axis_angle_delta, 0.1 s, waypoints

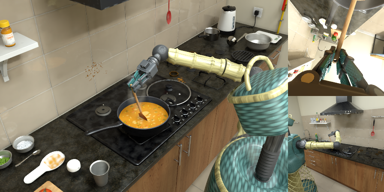R 631 -459 323, 31 87 -38, -94 33 -1, 15. Base. Camera 162 608 1098, 29 -76 -58, -94 -35 -1

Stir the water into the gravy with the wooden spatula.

position: -0.8 1.0 0.0; rotation: -0.91 0.30 0.29 0.7; gripper: 0.0
base: 0.0 0.0 0.0
